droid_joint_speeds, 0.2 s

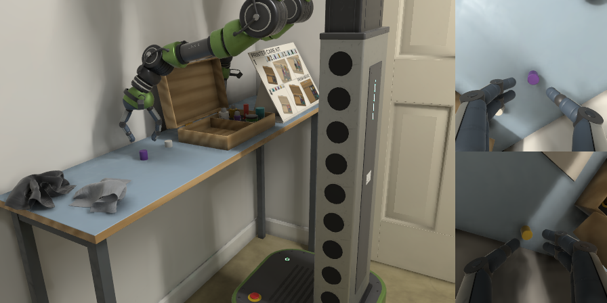R joints 5 8 66 -23 -52 -115, 526 -258 57, 0 24 -97, -56 81 20, 35, tips 0 -27 145, 12 26 146, -12 26 147. L joints 9 -10 87 -30 -47 -131, 424 318 74, 0 0 -100, 72 69 0, 48, tips 0 33 145, 12 -32 146, -12 -33 147. Torso joints 845. Base. Camera -477 1200 443, 53 -78 -33, -84 -54 -4

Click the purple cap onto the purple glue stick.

[0.00, 0.00, 0.01, 0.00, 0.00, 0.00, 0.72, 0.000, 0.000, 0.000, 0.000, 0.000, 0.000, 0.000, 0.000, 0.000, 0.03, 0.14, -0.52, -0.21, 0.33, 0.27, 0.62, 0.000, 0.000, 0.000, 0.000, 0.000, 0.000, 0.000, 0.000, 0.000, 0.000, 0.000, 0.000, 0.00]
